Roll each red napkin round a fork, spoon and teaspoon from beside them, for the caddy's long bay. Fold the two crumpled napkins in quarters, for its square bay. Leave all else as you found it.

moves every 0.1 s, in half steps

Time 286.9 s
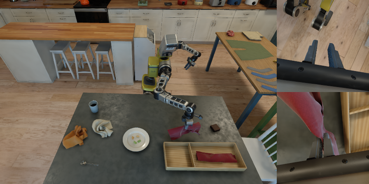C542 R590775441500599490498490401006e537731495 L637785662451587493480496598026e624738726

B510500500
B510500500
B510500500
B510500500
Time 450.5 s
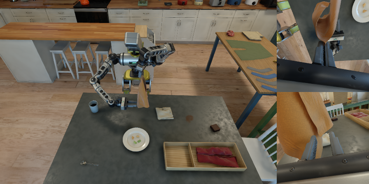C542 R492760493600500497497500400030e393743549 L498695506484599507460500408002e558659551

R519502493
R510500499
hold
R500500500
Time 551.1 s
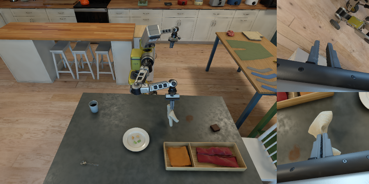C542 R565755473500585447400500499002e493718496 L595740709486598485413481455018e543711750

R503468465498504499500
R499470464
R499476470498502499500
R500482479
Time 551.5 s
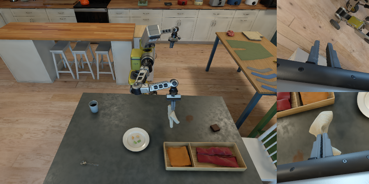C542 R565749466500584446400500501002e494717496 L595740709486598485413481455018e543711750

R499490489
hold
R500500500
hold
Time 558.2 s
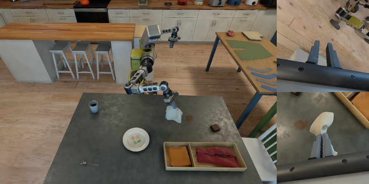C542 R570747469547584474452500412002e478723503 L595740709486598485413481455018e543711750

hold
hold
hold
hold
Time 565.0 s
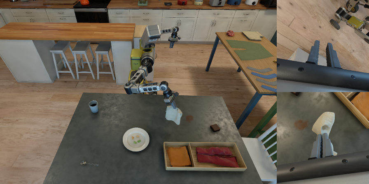C542 R570747470547584474452500412002e478722503 L595740709486598485413481455018e543711750

hold
hold
hold
hold
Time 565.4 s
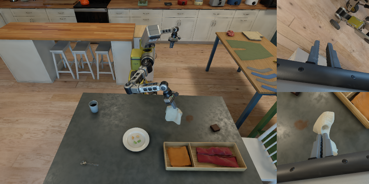C542 R570747470547584474452500412002e478722503 L595740709486598485413481455018e543711750

hold
hold
hold
hold
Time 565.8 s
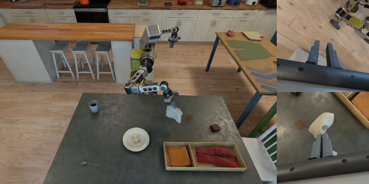C542 R570747470547584474452500412002e478722503 L595740709486598485413481455018e543711750

hold
hold
hold
hold
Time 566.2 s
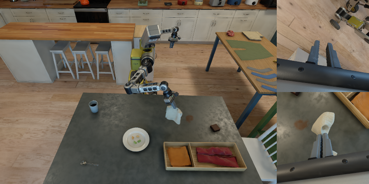C542 R570747470547584474452500412002e478722503 L595740709486598485413481455018e543711750

hold
hold
hold
hold
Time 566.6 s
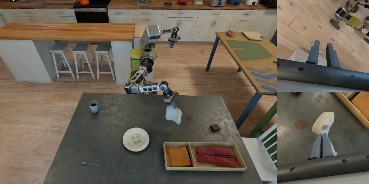C542 R570747470547584474452500412002e478722503 L595740709486598485413481455018e543711750

hold
hold
hold
hold
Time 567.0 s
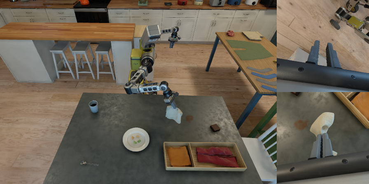C542 R570747470547584474452500412002e478722503 L595740709486598485413481455018e543711750

hold
hold
hold
hold
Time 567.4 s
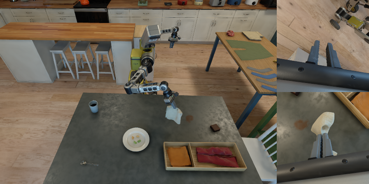C542 R570747470547584474452500412002e478722503 L595740709486598485413481455018e543711750

hold
hold
hold
hold
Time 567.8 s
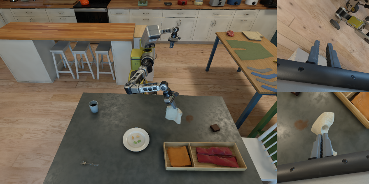C542 R570747470547584474452500412002e478722503 L595740709486598485413481455018e543711750

hold
hold
hold
hold
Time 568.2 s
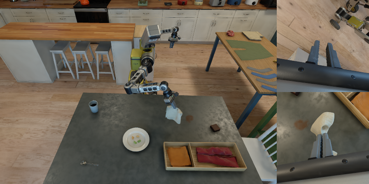C542 R570747470547584474452500412002e478722503 L595740709486598485413481455018e543711750

hold
hold
hold
hold
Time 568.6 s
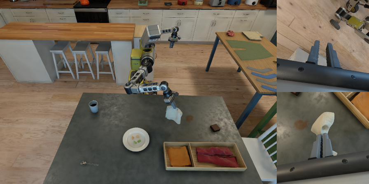C542 R570747470547584474452500412002e478722503 L595740709486598485413481455018e543711750

hold
hold
hold
hold
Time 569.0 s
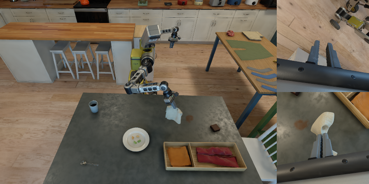C542 R570747470547584474452500412002e478722503 L595740709486598485413481455018e543711750

hold
R501500498500506500500
R499500496500514500500
R496500492500522500500
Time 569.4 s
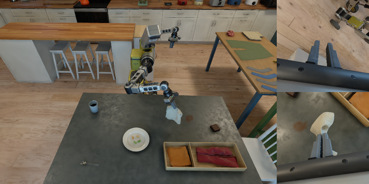C542 R570747469545584470445500416002e478722503 L595740709486598485413481455018e543711750

R495500490500528500500
R492500487498532499500e508500496
R492498485498532499500
R492498485500532500500
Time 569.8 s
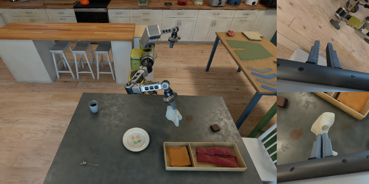C542 R568746466538584461429500429002e479721502 L595740709486598485413481455018e543711750

R490500484500532500500
R490500484500532500500
R490500484500532500500
R490500484500532500500
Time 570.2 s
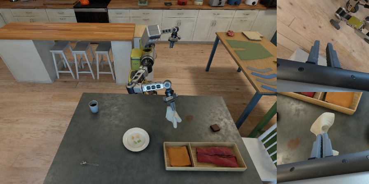C542 R566747462526584452413500451002e482719501 L595740709486598485413481455018e543711750

R491500482500532500500
R493500483500532500500
R492500485500532500500e519500491
R492500487500532500500e524504491
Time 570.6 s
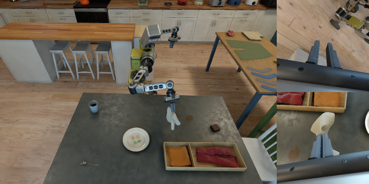C542 R564746459514584447403500474002e486718499 L595740709486598485413481455018e543711750

R493500489500530500500e519498491
R496500492500524500500
R499498496500518500500
hold
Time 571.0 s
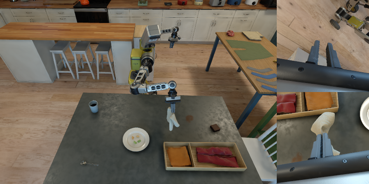C542 R563746457505584446400500490002e491718497 L595740709486598485413481455018e543711750

R500500500
hold
hold
hold
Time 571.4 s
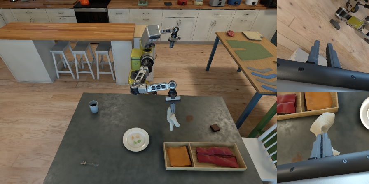C542 R563746457505584446400500490002e491718497 L595740709486598485413481455018e543711750

hold
hold
R500500500500502500500
hold
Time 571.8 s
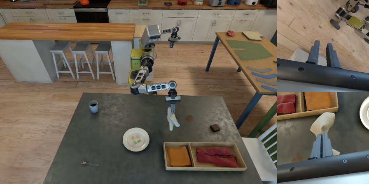C542 R563746458505584446400500491002e491718497 L595740709486598485413481455018e543711750

hold
hold
hold
hold
R493500489
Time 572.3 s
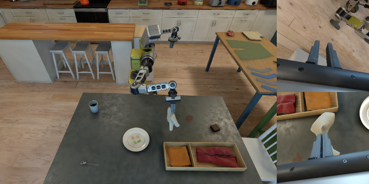C542 R563746457505584446400500491002e491718497 L595740709486598485413481455018e543711750

R484500476
R479500462
R475502454498502499500
R470502450
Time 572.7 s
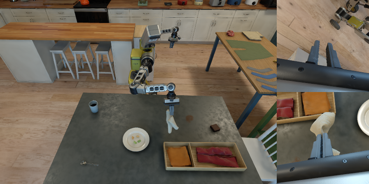C542 R559747450505584446400500492002e488718498 L595740709486598485413481455018e543711750

R468502450
R467502452498502499500e492510504
R469502452498504499500e495508503
R469504452
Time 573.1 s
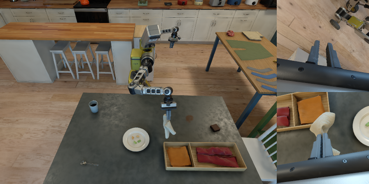C542 R551747439504583445400500493002e486719499 L595740709486598485413481455018e543711750

R470506450
R467506452500502500500
R467506452498504499500
R467506452497504501500
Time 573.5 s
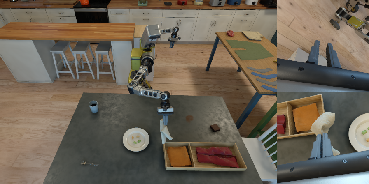C542 R544749428503583445400501495002e485718499 L595740709486598485413481455018e543711750

R469508452
R471510453498502499500e508506496
R469512452498504499500
R469512452
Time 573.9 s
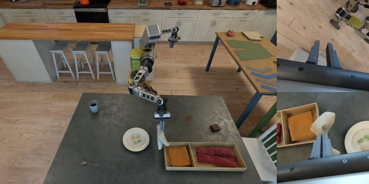C542 R537751418502583444400500497002e486719499 L595740709486598485413481455018e543711750

R468514454498502499500
R468518454498504499500
R470520455
R474524456
